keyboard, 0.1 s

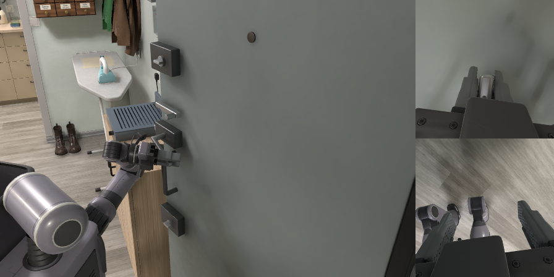R -196 915 437, 0 100 0, -25 0 -97, 94. L -99 642 1074, 99 15 -1, -13 87 48, 23. Camera 1752, 0 46 89, 100 -1 0

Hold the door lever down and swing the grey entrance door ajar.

L> d1 r8 s2 k3 l3 x23
